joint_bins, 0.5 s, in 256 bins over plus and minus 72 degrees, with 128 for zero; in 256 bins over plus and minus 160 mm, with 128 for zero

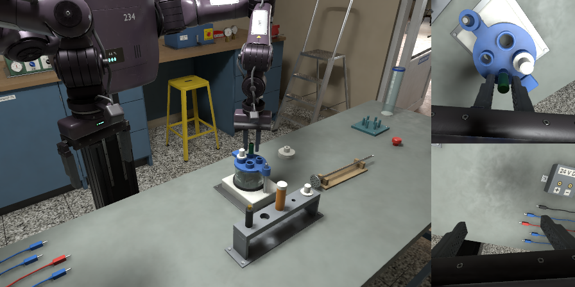R joints 131 53 -126 123 -76 19 148, 405 -232 307, 0 0 -100, 12 -99 0, 110. L joints 102 55 -123 114 -66 -3 -88, 409 249 158, 0 0 -100, -82 -57 0, 25. Torso joints 829. Base. Camera 943 -444 650, -62 62 -48, 71 70 -2

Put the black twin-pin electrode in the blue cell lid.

128 128 128 127 128 128 128 255 134 121 136 126 119 138 135 57 128 128 128 128
